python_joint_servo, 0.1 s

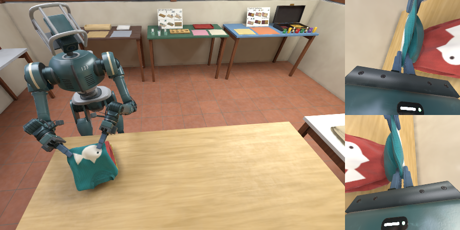R joints 38 7 -14 101 -143 74 -83, 610 -68 194, 69 57 -45, 55 0 84, 7. L joints 39 7 -15 99 -143 74 -82, 615 62 193, 68 -57 -46, -56 0 -83, 7. Torso joints 344. Base. Camera 1161 217 842, -66 28 -70, 38 93 1
right.servo_j([0.665, 0.122, -0.242, 1.755, -2.493, 1.290, -1.446])
right.gripper.move(0.007)
left.servo_j([0.687, 0.121, -0.260, 1.722, -2.488, 1.283, -1.439])
left.gripper.move(0.007)
torso.move(0.344)
base.move(0.000, 0.000, 0.000)

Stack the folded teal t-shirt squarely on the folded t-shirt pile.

right.servo_j([0.587, 0.138, -0.249, 1.841, -2.505, 1.271, -1.434])
right.gripper.move(0.005)
left.servo_j([0.608, 0.140, -0.267, 1.811, -2.501, 1.264, -1.430])
left.gripper.move(0.005)
